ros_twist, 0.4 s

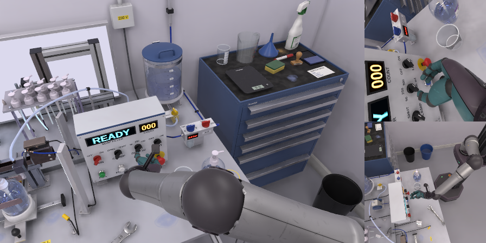R 663 311 1025, 95 13 -27, -10 -72 -68, 25, tips 15 27 124, 23 67 125, 6 67 125, -10 40 66, -21 39 59. Camera 29 418 1756, 69 -28 -67, -37 -93 0

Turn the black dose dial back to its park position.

twist: {linear: {x: 0.050, y: 0.002, z: -0.009}, angular: {x: -0.01, y: 0.00, z: 0.01}}
gripper: {position: 0.014}
thumb: {thumb_x: 0.000, thumb_y: 0.014, thumb_z: 0.000}
index: {index_x: 0.000, index_y: -0.017, index_z: 0.000}
middle: {middle_x: 0.000, middle_y: -0.020, middle_z: 0.000}
ring: {ring_x: 0.000, ring_y: 0.000, ring_z: 0.000}
little: {little_x: 0.000, little_y: 0.000, little_z: 0.000}
